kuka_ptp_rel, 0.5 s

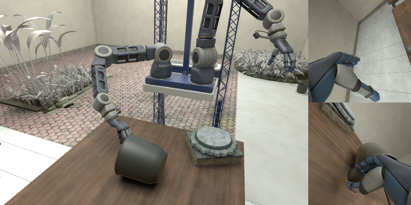R joints 52 86 61 91 -22 27 -90, 744 -113 68, 17 23 -96, 26 93 27, 32, tips 13 15 104, 18 62 105, 3 59 105, -11 56 102. L joints 40 -2 -32 125 39 31 -63, 388 486 401, 0 0 -100, -79 -61 0, 81, tips 13 10 103, 18 -89 104, 3 -89 105, -11 -90 102. Torso joints 577. Camera 1403 287 639, -84 -33 -44, -37 93 1

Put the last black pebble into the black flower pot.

R: PTP_REL {A1 -12.02, A2 10.02, A3 9.44, A4 -30.67, A5 1.57, A6 23.05, A7 -13.78}
R: GRIP(17.4)
L: PTP_REL {A1 0.04, A2 -0.01, A3 -0.05, A4 -0.01, A5 0.01, A6 0.05, A7 -0.05}
